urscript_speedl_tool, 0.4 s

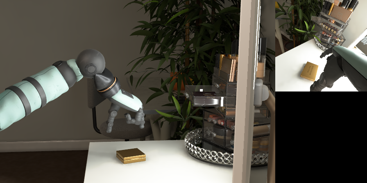R -33 283 1030, -7 97 23, 96 1 29, 60, tips 15 -5 124, 25 98 126, 5 43 74, -11 40 66, -27 38 59. Camera 1144, 0 17 99, 100 0 0

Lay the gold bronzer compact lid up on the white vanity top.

speedl(in_tool([0.002, 0.000, 0.000, 0.00, 0.00, 0.00]), a=5)
rq_move(94)
set_thumb([0.000, 0.000, 0.000])
set_index([0.000, 0.000, 0.000])
set_middle([0.000, 0.000, 0.000])
set_ring([0.000, 0.000, 0.000])
set_little([0.000, 0.000, 0.000])
